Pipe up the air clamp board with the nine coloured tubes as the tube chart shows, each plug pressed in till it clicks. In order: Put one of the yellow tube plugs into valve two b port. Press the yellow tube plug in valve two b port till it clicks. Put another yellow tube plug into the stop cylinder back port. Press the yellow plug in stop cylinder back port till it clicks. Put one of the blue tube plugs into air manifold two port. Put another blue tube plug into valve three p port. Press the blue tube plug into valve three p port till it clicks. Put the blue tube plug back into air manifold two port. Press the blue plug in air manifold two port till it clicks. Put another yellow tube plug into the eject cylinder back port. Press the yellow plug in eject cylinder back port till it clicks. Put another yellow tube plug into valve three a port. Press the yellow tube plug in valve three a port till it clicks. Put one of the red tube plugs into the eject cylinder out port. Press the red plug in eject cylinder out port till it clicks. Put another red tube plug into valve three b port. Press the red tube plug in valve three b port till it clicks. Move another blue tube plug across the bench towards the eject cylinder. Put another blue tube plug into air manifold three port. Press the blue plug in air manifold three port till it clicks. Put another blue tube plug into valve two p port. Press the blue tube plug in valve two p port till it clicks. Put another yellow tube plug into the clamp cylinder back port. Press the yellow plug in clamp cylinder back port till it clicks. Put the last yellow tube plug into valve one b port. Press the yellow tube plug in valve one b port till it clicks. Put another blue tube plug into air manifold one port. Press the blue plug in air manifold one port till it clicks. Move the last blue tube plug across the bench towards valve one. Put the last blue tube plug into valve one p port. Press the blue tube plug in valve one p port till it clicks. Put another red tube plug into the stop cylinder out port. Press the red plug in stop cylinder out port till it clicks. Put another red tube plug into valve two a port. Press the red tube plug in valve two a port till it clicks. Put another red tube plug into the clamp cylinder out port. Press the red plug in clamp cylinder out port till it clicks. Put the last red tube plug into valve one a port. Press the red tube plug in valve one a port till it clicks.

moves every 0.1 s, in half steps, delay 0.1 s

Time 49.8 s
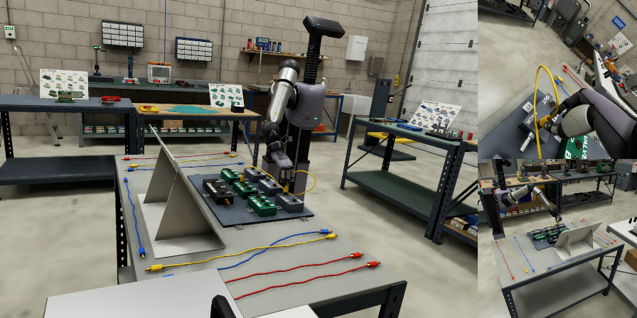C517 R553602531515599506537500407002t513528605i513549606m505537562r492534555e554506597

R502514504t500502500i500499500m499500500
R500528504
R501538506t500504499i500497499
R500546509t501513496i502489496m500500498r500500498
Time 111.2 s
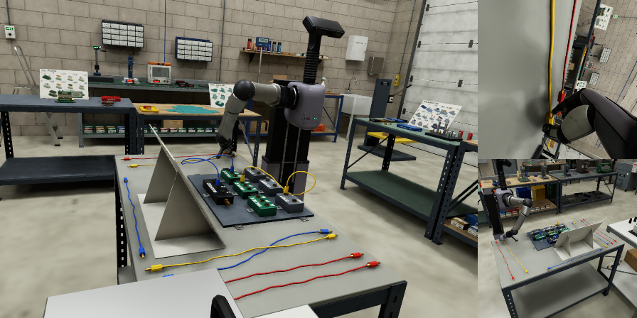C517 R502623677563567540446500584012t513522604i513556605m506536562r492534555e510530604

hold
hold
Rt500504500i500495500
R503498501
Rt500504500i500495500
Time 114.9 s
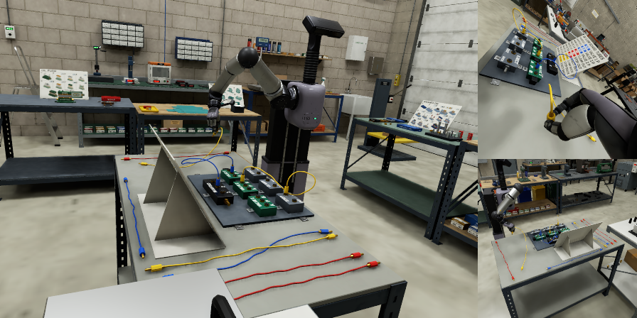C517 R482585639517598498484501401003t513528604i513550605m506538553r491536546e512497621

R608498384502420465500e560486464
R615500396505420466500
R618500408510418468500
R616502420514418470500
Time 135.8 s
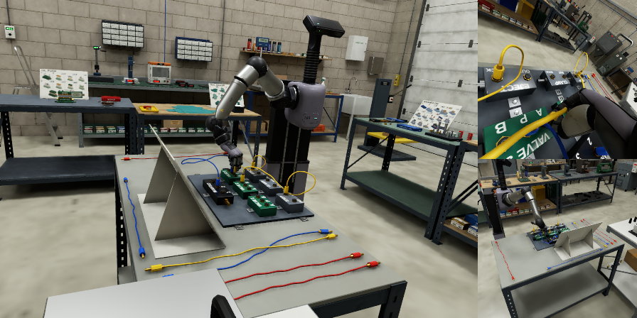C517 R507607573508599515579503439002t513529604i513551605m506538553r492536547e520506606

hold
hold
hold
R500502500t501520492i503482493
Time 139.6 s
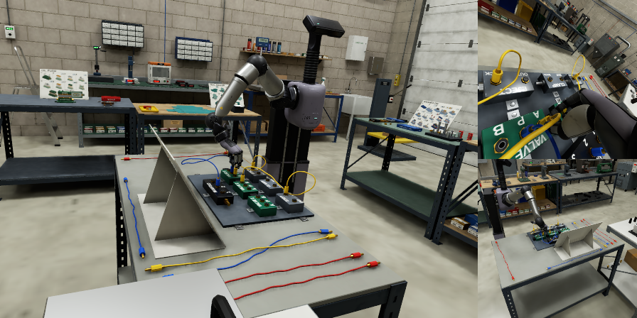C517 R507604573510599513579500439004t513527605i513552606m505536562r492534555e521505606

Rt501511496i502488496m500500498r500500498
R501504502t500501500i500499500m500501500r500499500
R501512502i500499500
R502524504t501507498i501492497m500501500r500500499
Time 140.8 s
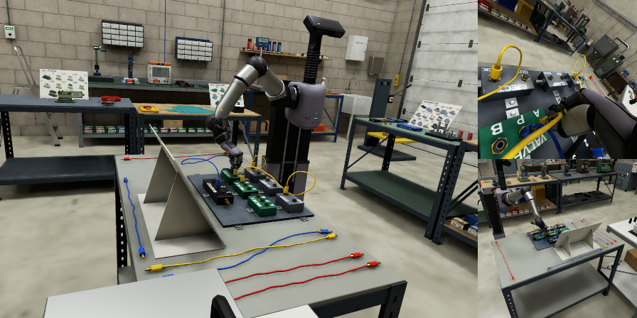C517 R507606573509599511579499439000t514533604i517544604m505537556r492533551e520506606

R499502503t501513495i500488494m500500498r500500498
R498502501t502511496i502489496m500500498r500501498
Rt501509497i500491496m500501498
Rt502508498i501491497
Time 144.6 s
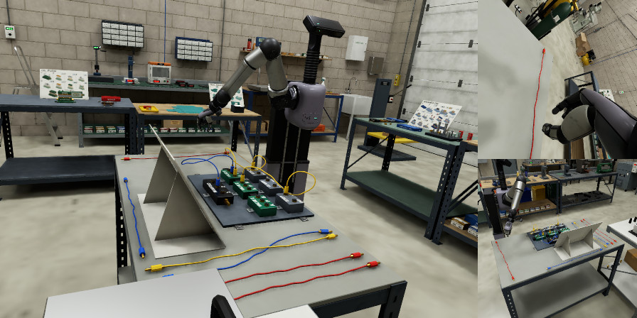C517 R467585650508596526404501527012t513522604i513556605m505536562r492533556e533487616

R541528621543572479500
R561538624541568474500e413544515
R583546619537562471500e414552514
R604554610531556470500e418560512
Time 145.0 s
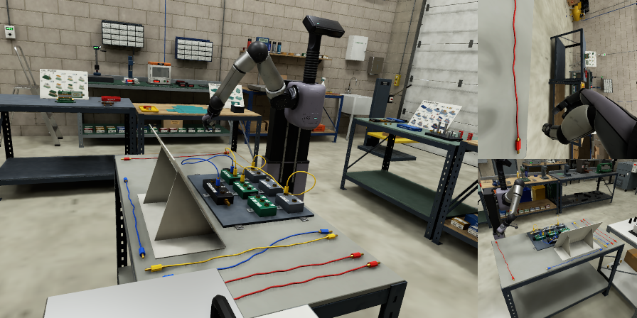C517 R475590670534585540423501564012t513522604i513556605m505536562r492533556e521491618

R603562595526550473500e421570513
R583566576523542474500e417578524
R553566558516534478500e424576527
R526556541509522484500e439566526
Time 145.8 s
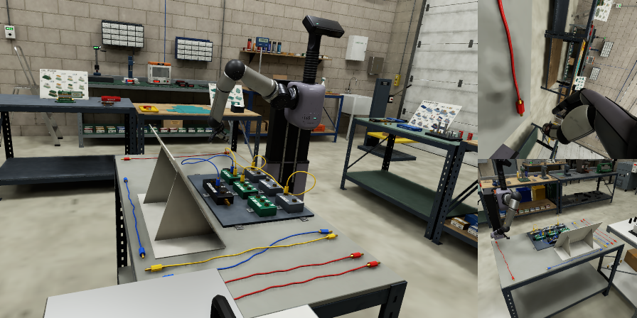C517 R493607690566567536452500588012t513522604i513556605m505536562r492533556e499511625

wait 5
R502500499
hold
hold
R504520498500502500500
R504542495500504500500
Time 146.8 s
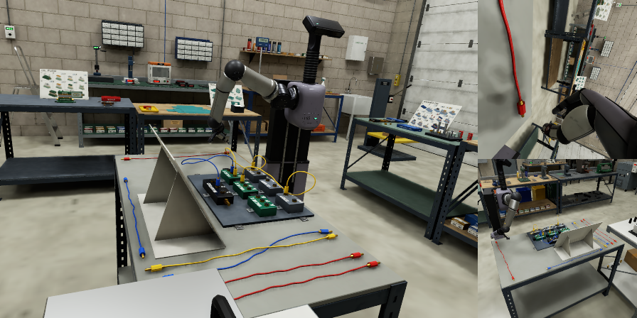C517 R493608690565567535452500588012t513522604i513556605m505536562r492533556e499512625

R503564496
R501572497
R502564499
R504548500
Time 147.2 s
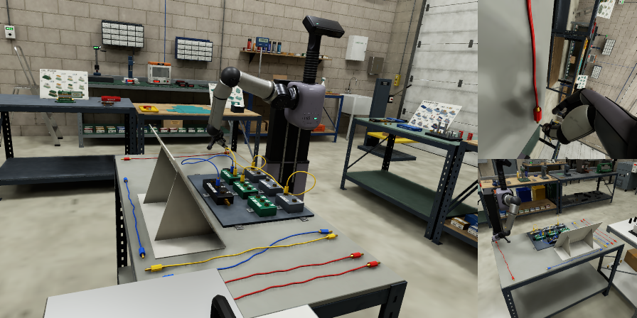C517 R493618690566567534454500589012t513522604i513556605m505536562r492533556e495519626

R504530500
R502516499
R502508499
hold
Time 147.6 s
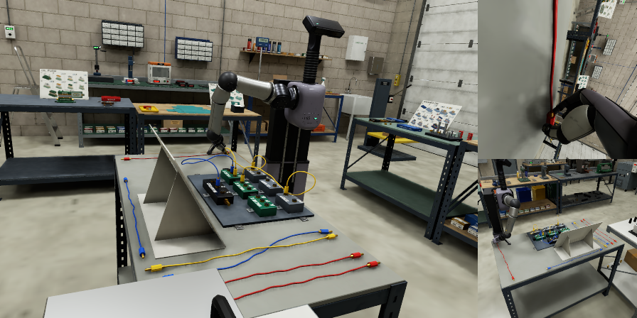C517 R493624690566567534454501589012t513522604i513556605m505536562r492533556e492524628

hold
Rt500501500i500499500
Rt501508498i501492498m500500498r500501498
Rt501509498i501491498m500500497r500500497
Ri501493499
Rt500500501i500500501m500500497r500500498
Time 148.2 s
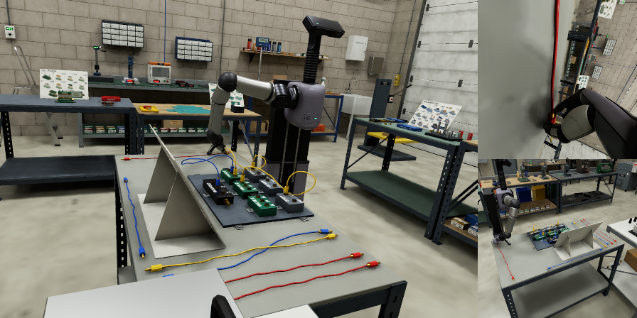C517 R493624690566567534453501589005t513527603i514551604m505536561r492534554e492525628

Rm500500497r500500498
Rt500501500i500499499r500500498
Rt500504499i500497499m500500497r500500498
Rt500503499i500499499r500501498
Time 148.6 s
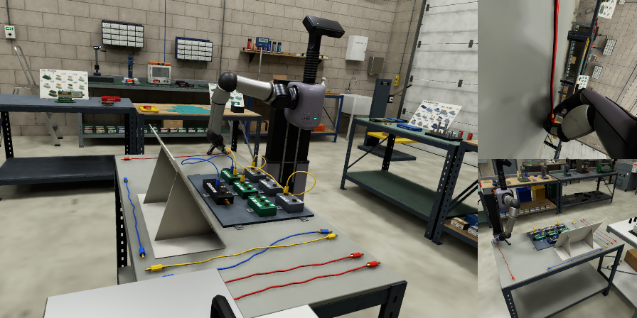C517 R493624690566567534453500589005t513526604i514551605m505536557r492534552e492525628

Ri500499500m500501499
Ri500498500
R503494501t500503500
R500474500i500496499e506476499
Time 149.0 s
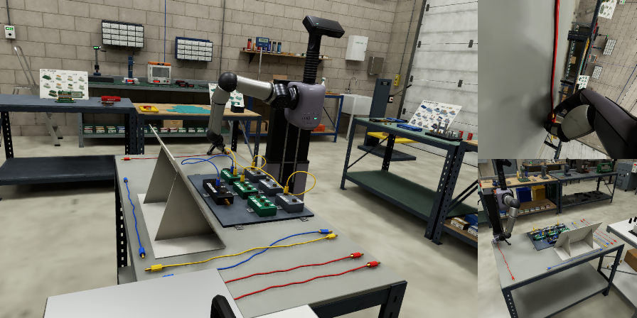C517 R493624690566567534453501589004t513527603i513551604m505537556r492535550e492525628

R496448500499498503500t500504500m500500499r500501499
R474422498497486506500t500504499i500495499
R448404496495472512500
R418394491490458515500t501505499i501495499
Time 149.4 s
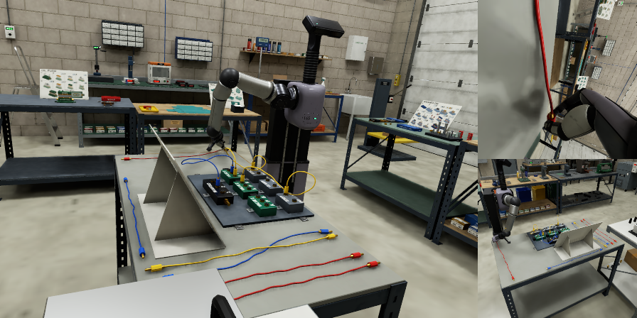C517 R492617690564568535452501587004t513528604i513551605m506537555r492536549e495519626

R400390487487448518500e561416474
R394392479481438519500
R398396466477432521500
R414410444474426519500
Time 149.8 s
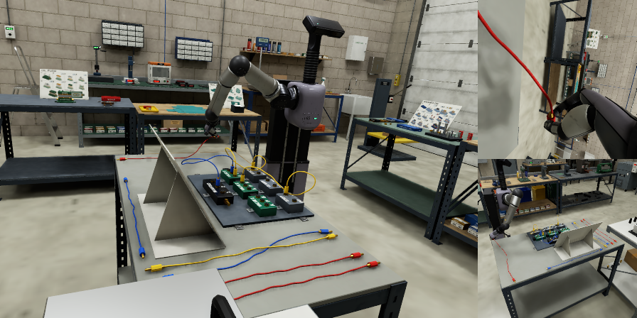C517 R475600688546576545429501571004t513528604i513551605m506537555r492536549e505505621

R435426424473424517500
R458448413471422513500
R480466416467422511500t500507498i501493498
R497482427465424507500t500506498
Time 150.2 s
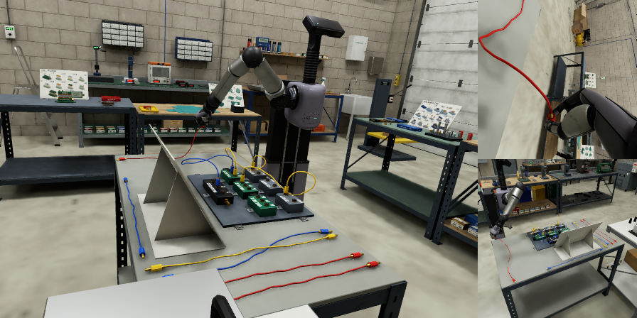C517 R462587677517587546406501533004t513528604i513551605m506537555r492536549e518496616

R508490443465424503500t500508498i501492498m500500499r500500499
R517494459465424498500t501509497i501491497
R525496471466422495500t501510497i501490497e461500530
R532496471466422491500t501511496i502488496m500501499r500500499e451494544
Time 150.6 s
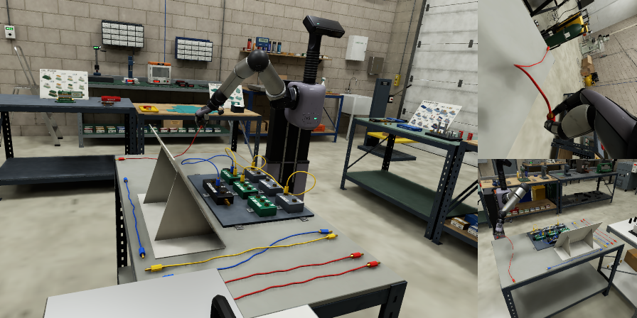C517 R461585666498595531401501489003t513528604i513551605m506537554r492536548e522499610

R539498466467422488500t501513496i502487495e450494547
R541498449468422483500
R544498429469422480500
R548498407472422477500
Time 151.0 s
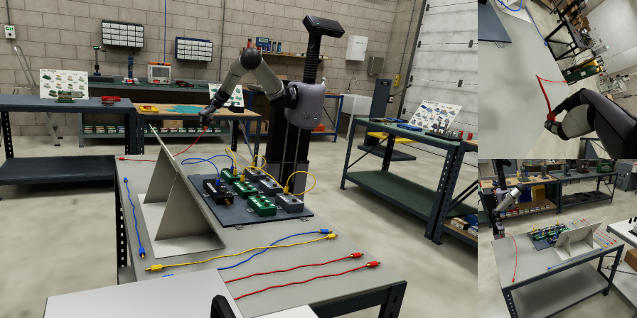C517 R466585660495599510416501446003t513529604i513550605m506538553r492536547e514498617

R552498389475424475500
R560498375480424470500
R568498369484424470500
R581498366488424468500
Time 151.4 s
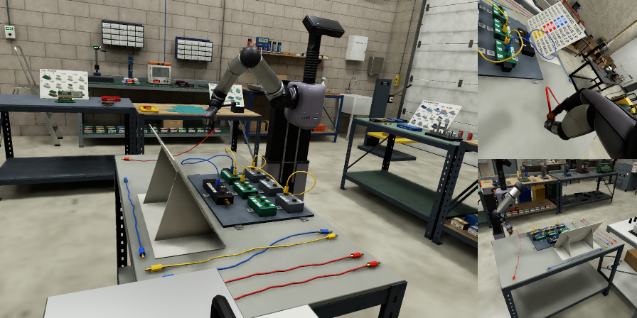C517 R475585642508600496449501414003t513529604i513550605m506538553r492536547e515496619

R591500368490426469500e544486481
R603500375494428467500e548486479
R612500382497428468500
R623500391501428468500
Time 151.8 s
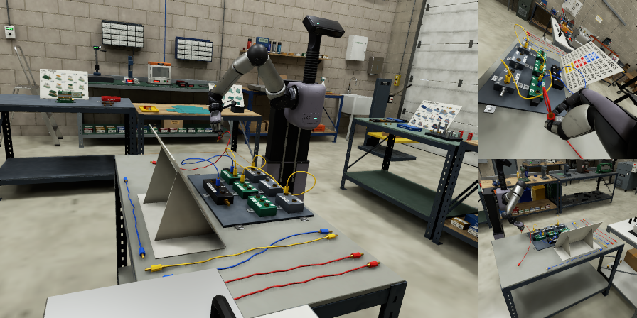C517 R490585620528596498491501400003t513529604i513550605m506538553r492536547e522493615

R631500401505426468500
R632500412510424468500
R628504416513424468500
R615512414515424469500
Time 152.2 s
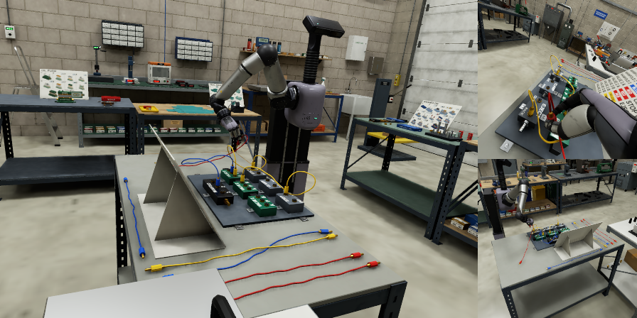C517 R512585603543589516534501406003t513529604i513550605m506538553r492536547e532493609

R599522409519426472500
R573540416517436477500
R548554429514452484500
R527558456509472491500
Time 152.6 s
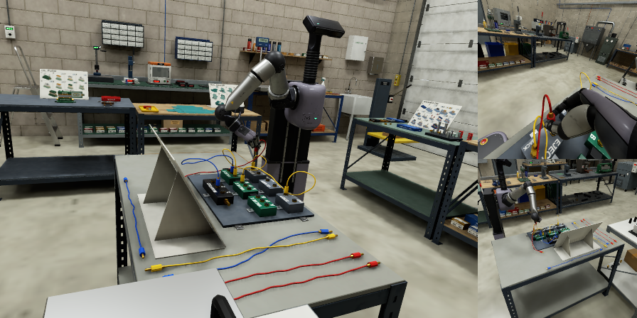C517 R529588589543578545571501429003t513529604i513550605m506538553r492536547e538501601

R513550477
R506534494
R503518501t501511496i502490496e487512498
R501508502t501506498i501494498
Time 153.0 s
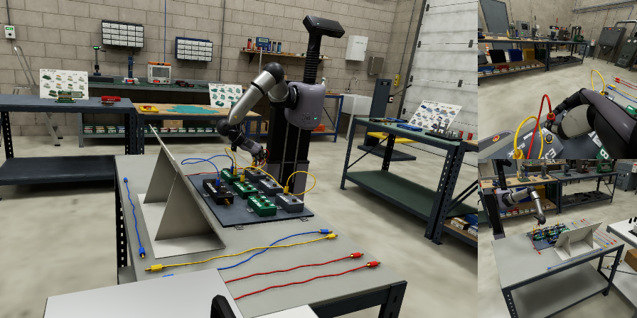C517 R532597583541574553579501439003t513529604i513550605m506538553r492536547e537511596

Rt501505499i501495499
Rm500499501r500500501
hold
Rt500505498
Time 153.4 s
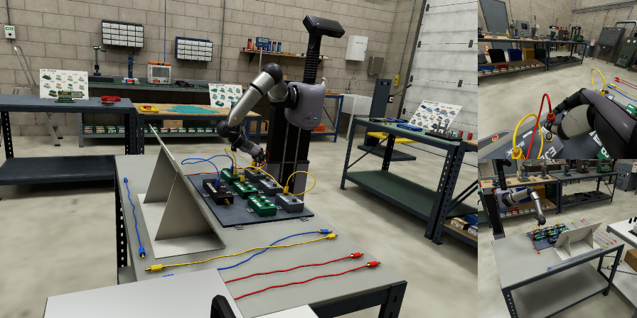C517 R532598583541574553579500439004t513528604i513551605m506538553r492536547e536511596

hold
hold
hold
hold
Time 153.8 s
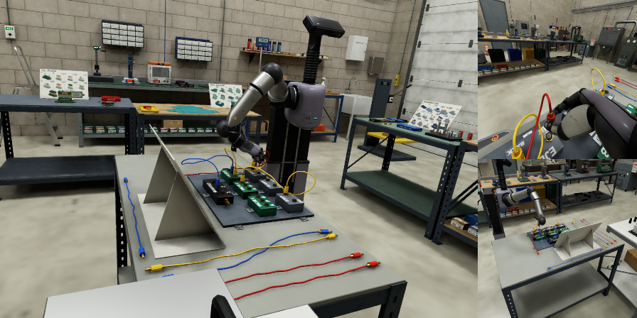C517 R532598583541575553579500439003t513528604i513551605m506537554r492536548e536511596

R502498504
hold
hold
hold
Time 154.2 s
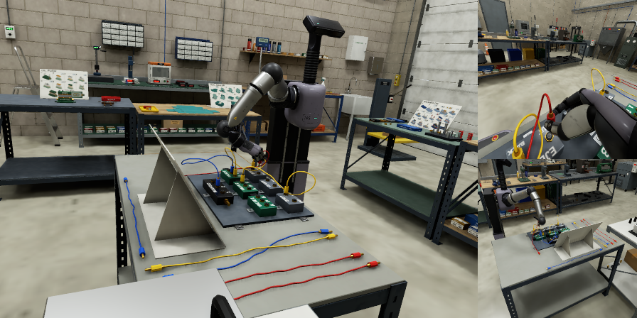C517 R532598583541575553579500439003t513528604i513551605m506537554r492536548e536511596

R500502500503500494500
R497506499509500486500
R494510497511500483500
R491514496511500483500
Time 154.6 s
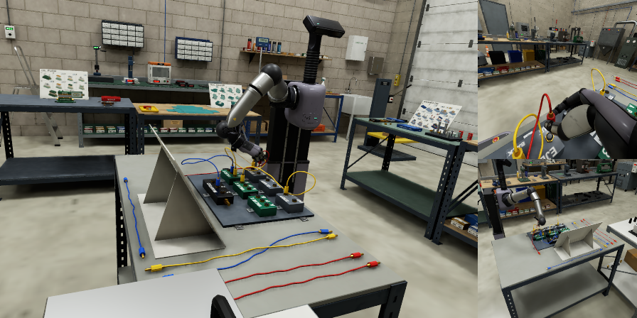C517 R532598583543572554579499439003t513528604i513551605m506537554r492536548e535513595

R492518498509500486500
R497518499
R500512500
hold
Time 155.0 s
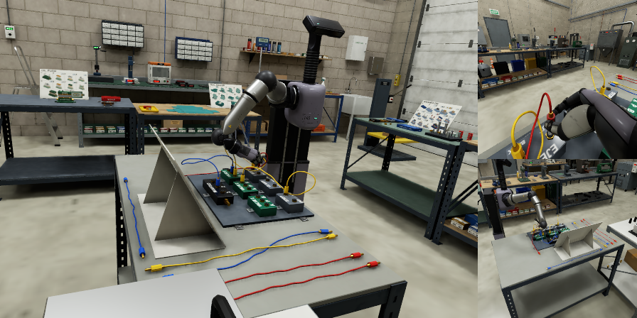C517 R530601583549565558579496439003t513528604i513551605m506537554r492536548e531520594

hold
hold
R505500504
R508502507
R510502506
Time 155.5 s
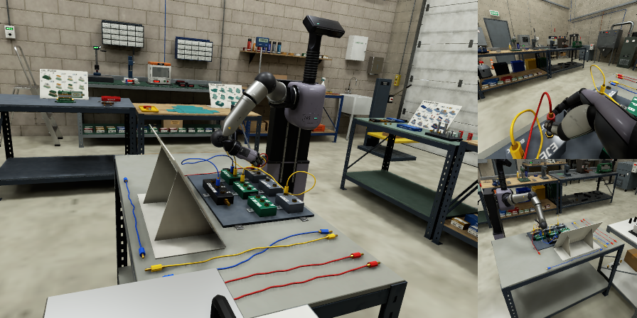C517 R530602583549565558579496438003t513528604i513551605m506537554r492536548e530521594

R507504505
R504508503
R502512504
R501514502
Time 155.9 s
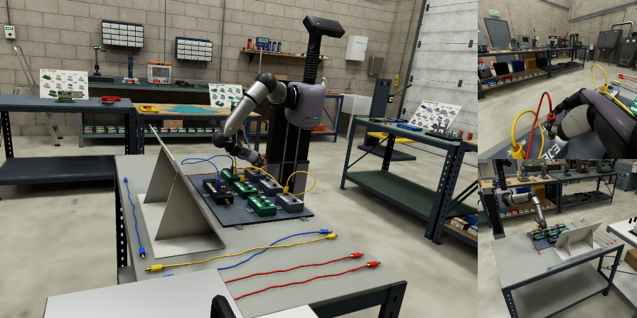C517 R531603583549565558579496438003t513528604i513551605m506537554r492536548e531521594

R503514501498500501500
R503510501496500505500
R504504503491500509500
R503500505480500518500i500493498m500500501
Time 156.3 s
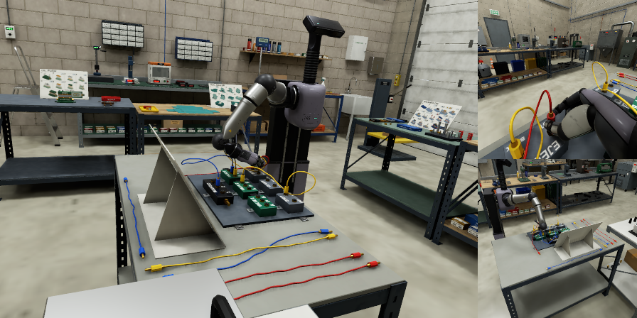C517 R531605583549566558579496439003t513528604i513551605m506537554r492536548e531522594

R503498505468502526500t500507498i501492497
R504496507460502531500t500508498i501490497m500501499r500500499
R504496507457502534500t500510497i502489496
R506496508457502534500t500511497i502488496
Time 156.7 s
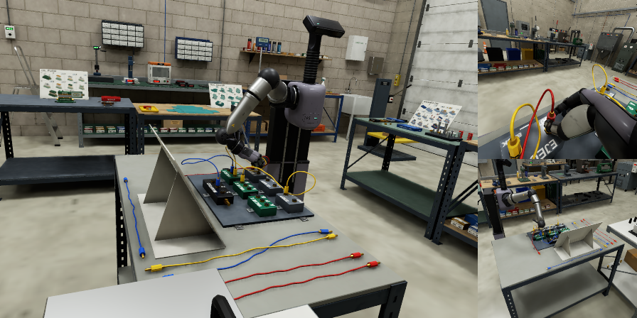C517 R532605583540579546579496438003t514528604i513550605m506537554r492536548e534515595

R506498506457502534500t499512496i502487495e519434528
R505498509457502534500
R504498507459502533500
R504498507470502525500t500512496
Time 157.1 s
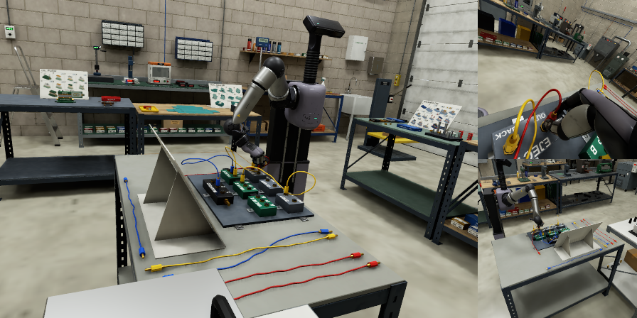C517 R532605584524594524579495439003t514529604i513550605m506538553r492536547e538504599

hold
hold
hold
hold
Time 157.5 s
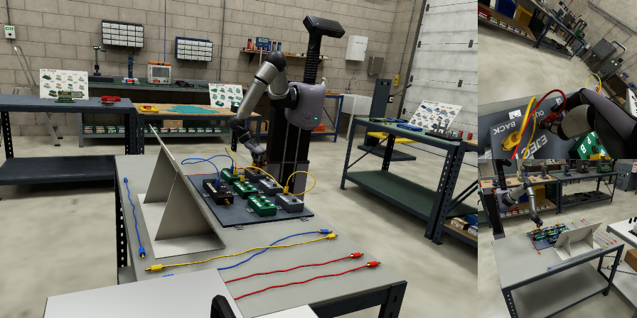C517 R532605584514598511579496438003t513529604i513550605m506538553r492536547e539499602

hold
hold
hold
hold
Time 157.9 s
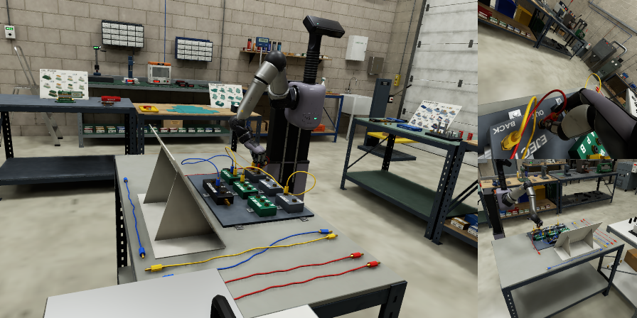C517 R532605584514598511579496438003t513529604i513550605m506538553r492536547e539499602

R500502500t501515495i503485494
R500504500t501522491i504478490
R500508500i504477489
R501512502t502523490
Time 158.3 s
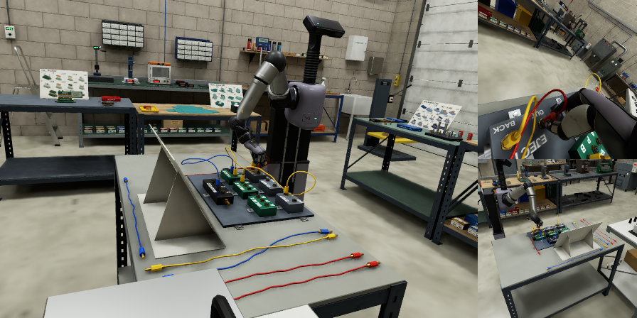C517 R532605584514598511579496438002t513529604i514550605m506538553r492536547e539499602

R503516501
R503516501
R503514501
hold
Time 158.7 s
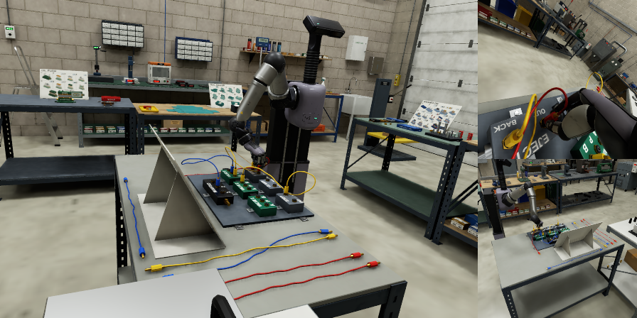C517 R532607584514598511579496439002t511530604i515550605m506538553r492536547e538500601

R501508502
hold
R500508500t505522491i503477489
hold
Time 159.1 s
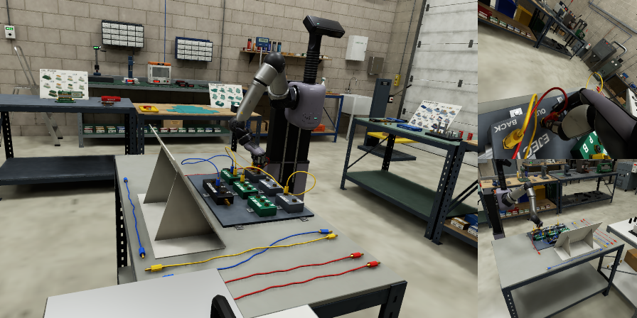C517 R532607584514598511579496439002t511530603i515550605m506538553r492536547e538501601

hold
hold
hold
R503502501t503516494i503484493
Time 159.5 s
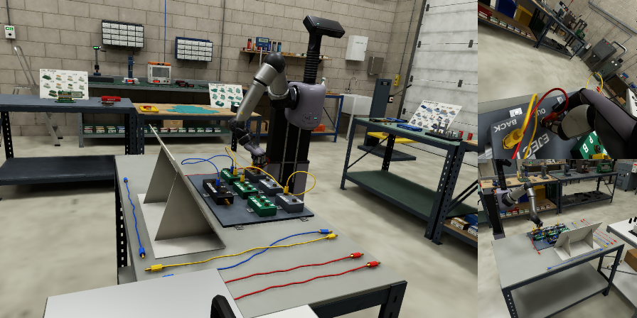C517 R532607584514598511579496439002t512529604i513549605m506538553r492536547e538501601

R503498501t501505499i501495499
R503498501t500499500i500501500
R503496501501500502500t500498500i500502500
R503490501t500497500i499503500
R503484501502500504500t500495500i499504500
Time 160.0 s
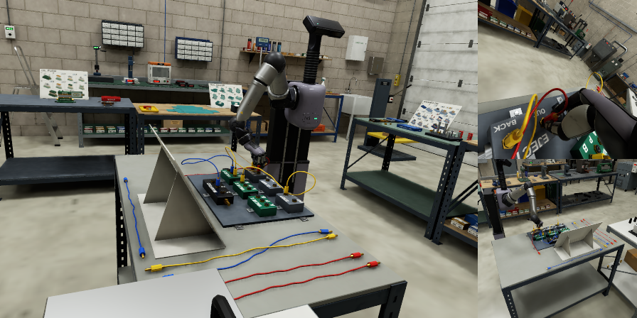C517 R532607584514598511579496439005t512527604i513552605m506538553r492536547e538500601

R503478501503500505500t500495500i499505500m500501503r500499504
R503476501505500504500i500503500m500499505
R503480501i500502500m500497505r500499505
R503486501m500499505r500499505
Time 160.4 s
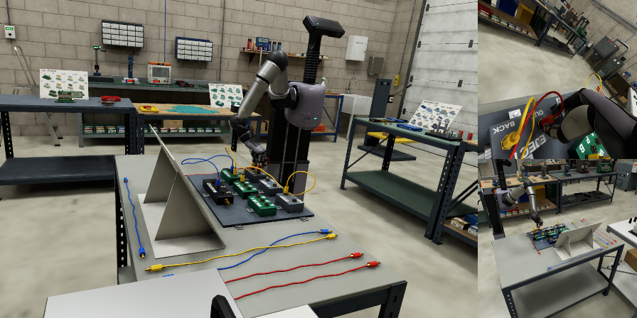C517 R532604584511599513579499439012t512522604i512556605m506538555r492535550e541498602

R500492500501500502500
Rm499501503
R503498501r500500501
Rr500500501
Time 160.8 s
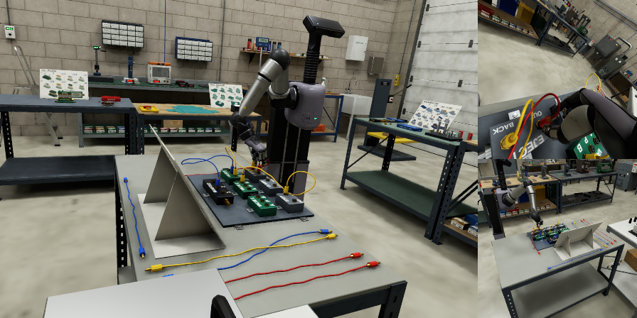C517 R532602584510598514579500438013t512522604i513557605m506537560r492534555e543497603

Rm500500501
Rm500500501
R501498502t501507500i500495500
Rt501509500
R499498503498500501500t500504500
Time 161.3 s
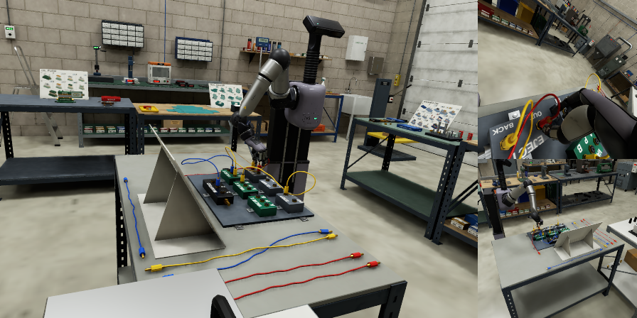C517 R532602584510599514579500438012t512522604i513557605m505537562r492534556e543497603

R501498502t500503500i500495500
Rt500503500i501495500
R501498502498500501500t500501500i500498500
R501502502t501509498i502491497m500500499r500500499
